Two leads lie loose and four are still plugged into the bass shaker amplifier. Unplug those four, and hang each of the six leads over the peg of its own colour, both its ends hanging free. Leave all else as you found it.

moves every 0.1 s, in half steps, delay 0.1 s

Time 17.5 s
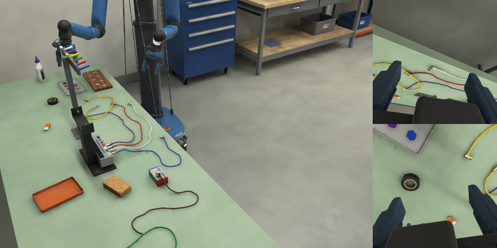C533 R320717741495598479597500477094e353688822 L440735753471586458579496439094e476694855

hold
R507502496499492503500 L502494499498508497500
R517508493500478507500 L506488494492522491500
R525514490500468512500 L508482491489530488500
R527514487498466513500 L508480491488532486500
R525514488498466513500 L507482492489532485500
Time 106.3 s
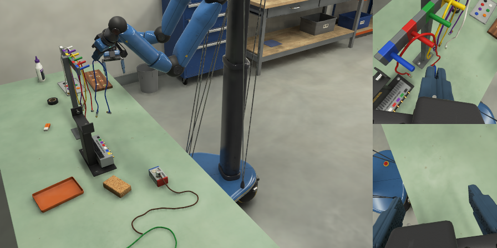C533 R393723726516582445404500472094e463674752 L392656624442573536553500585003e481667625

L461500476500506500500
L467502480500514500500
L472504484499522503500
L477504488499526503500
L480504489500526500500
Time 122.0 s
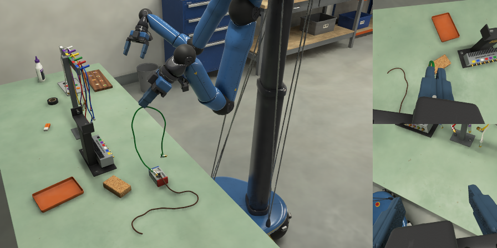C533 R425681700467574442412498547094e508673703 L454659529433573493490500599003e531680562

R489440525494524501500 L461494601501528502500
R491442524495522503500 L460494602500528500500
R495464515497514502500 L457494601500526500500
R498488504 L457494601501524502500
L456494599501522502500
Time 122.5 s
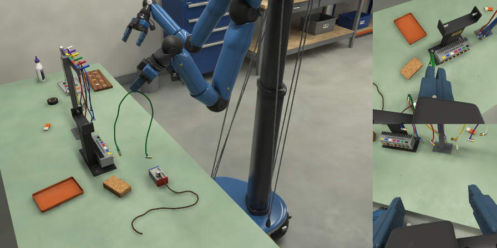C533 R423668705456571446422499562094e507672706 L443657556433574510515500599003e525679567

R500500500 L455496598501520502500
L455496598501518502500
L454496596500516500500
L451496595500516500500
L449498596501514502500
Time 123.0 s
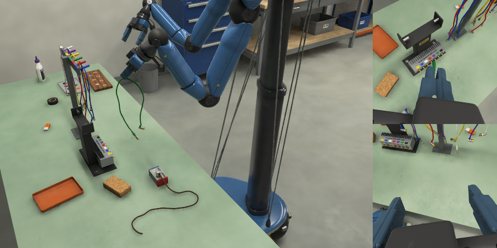C533 R423668705456571445421499562094e507671706 L432657580435573520530500595003e518677573

L450498594501512502500
L449496592500512500500
L449496592500512500500
L450498594503512501500
L449498592501512502500
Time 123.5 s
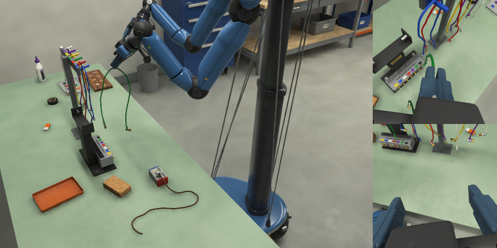C533 R423668705456571445421499562094e507671706 L418656606438573528542500591003e507672582

L449498592500510500500
L450498589500510500500
L449498583501508502500
L447498577501506502500
L448496570501506502500
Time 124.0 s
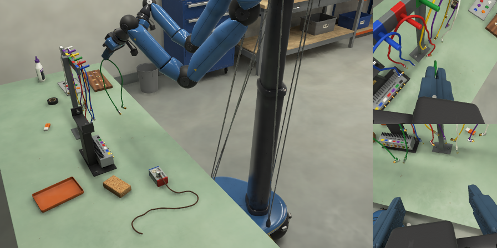C533 R423668705456571445421499562094e507671706 L403656630441573534551500586003e497664592

L448496562
L450498557
L449498555
L451498551
L470498529
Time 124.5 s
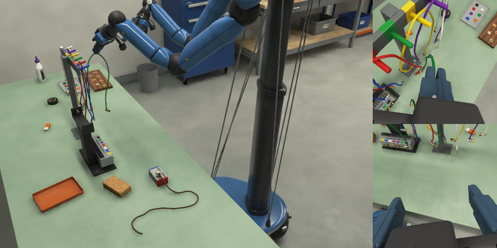C533 R423668705456571445421499562094e507671706 L389656648442573536553500585003e488653601

L491498508
hold
hold
hold
hold
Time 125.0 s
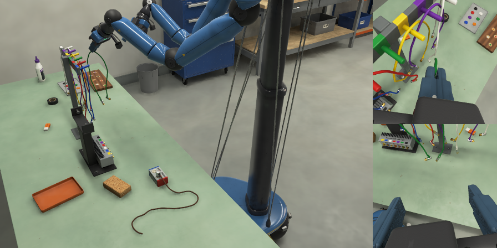C533 R423668705456571445421499562094e507671706 L385656652442573536553500585003e485650603

L498500501
hold
hold
L499498498
hold
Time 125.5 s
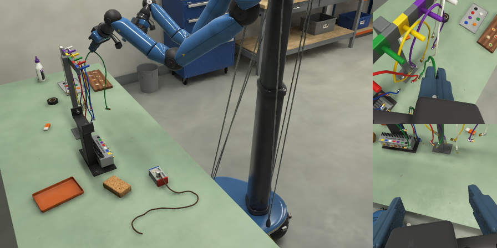C533 R423668705456571445421499562094e507671706 L385656652442573536553500585003e485650603

L502498499
hold
hold
hold
hold
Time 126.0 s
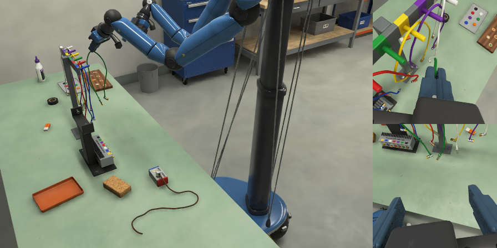C533 R423668705456571445421499562094e507671706 L385656652442573536553500585003e485650603

hold
hold
hold
hold
hold
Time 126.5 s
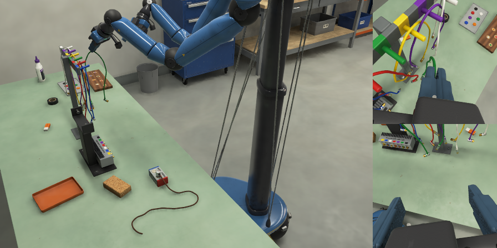C533 R423668705456571445421499562094e507671706 L385656651442573536553500585003e485650603

hold
hold
hold
hold
hold
